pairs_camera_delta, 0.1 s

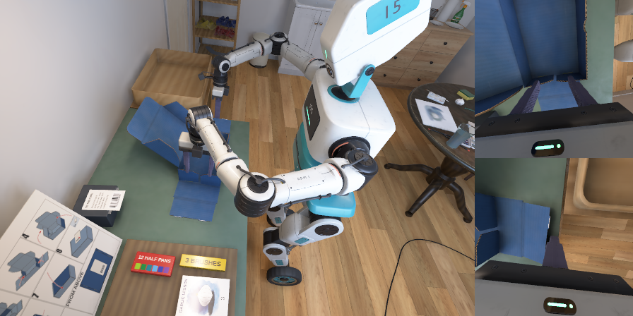R -101 -211 1253, -12 75 65, 10 -64 76, 0. L -143 47 940, -13 65 74, 99 17 2, 74. Base. Camera 826, 11 -66 -74

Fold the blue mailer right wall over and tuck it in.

R: position x=-4 y=+13 z=-7 rotation rx=-4.6 ry=-0.8 rz=+0.1 grip=+1 | L: position x=+2 y=+12 z=+10 rotation rx=-0.3 ry=+0.5 rz=-0.6 grip=+1 | base forward=+0 left=+0 turn_left=+0.0
